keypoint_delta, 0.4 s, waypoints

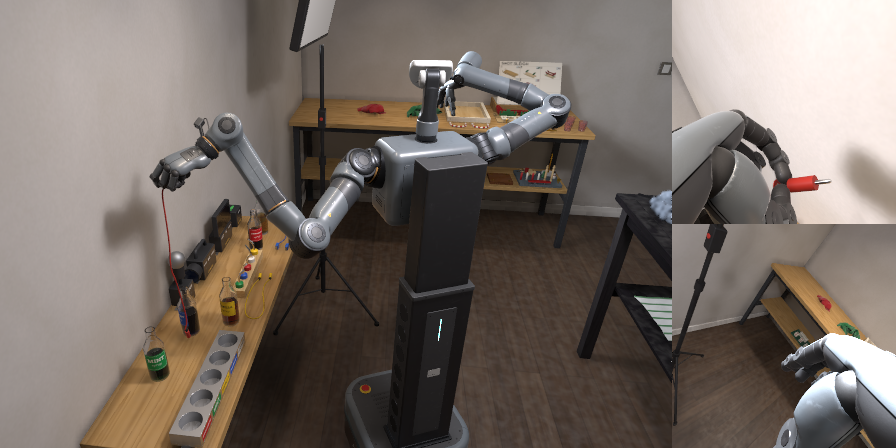R 445 566 1971, 0 100 0, -29 0 96, 96, tips 17 -13 122, 29 106 123, 6 107 125, -18 107 121. L -431 541 1149, -50 87 1, 50 28 82, 0, tips 16 -37 107, 24 -52 109, 6 -45 63, -14 -42 56. Base. Camera 1084, 0 49 87, 100 -1 0

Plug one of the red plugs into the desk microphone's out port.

R500500500t500500500 L506395522482492490483487481t502495498i500506497m500500500r500500500 B500500500
